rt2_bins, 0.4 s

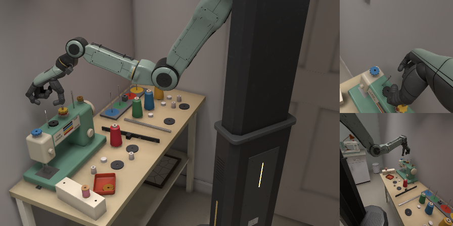R 442 552 317, -9 10 -99, 48 87 5, 29, tips 22 23 129, 22 90 130, 8 53 90, -14 49 80. Base. Camera -918 764 1102, 74 -41 -54, -48 -88 0

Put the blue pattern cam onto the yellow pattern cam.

0 99 169 124 119 109 128 191 128 128 128 128 128 128 128 128 128 128 128 128 128 128 128
